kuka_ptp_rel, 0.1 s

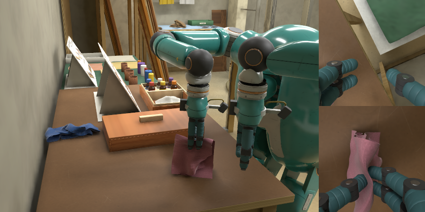R joints 107 27 -75 88 92 -88 28, 446 65 99, 3 1 -100, 57 82 2, 0, tips 0 -13 145, 12 2 146, -12 2 147. L joints 96 78 -68 110 -79 92 99, 451 257 153, 1 0 -100, 71 70 1, 36, tips 0 27 145, 12 -26 147, -12 -26 146. Torso joints 455. Base. Camera 928 692 502, -47 -81 -34, -86 50 0

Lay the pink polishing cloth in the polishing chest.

R: PTP_REL {A1 0.22, A2 0.57, A3 0.65, A4 0.72, A5 0.69, A6 -0.45, A7 -0.57}
L: GRIP(36.2)
